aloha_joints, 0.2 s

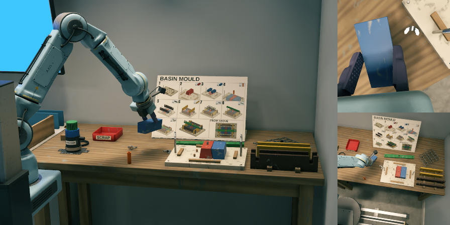R joints 45 29 -3 111 50 16 107, 472 -390 145, 48 -25 -84, -46 -89 0, 47. Torso joints 482. Base. Camera -1352 -849 631, 95 21 -24, 21 -98 -2
[0.782, 0.507, -0.047, 1.939, 0.869, 0.286, 1.866, 0.65, 0.482, 0.000, 0.000, 0.000]

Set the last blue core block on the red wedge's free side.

[0.885, 0.559, -0.051, 1.784, 0.734, 0.492, 1.725, 0.53, 0.482, 0.000, 0.000, 0.000]
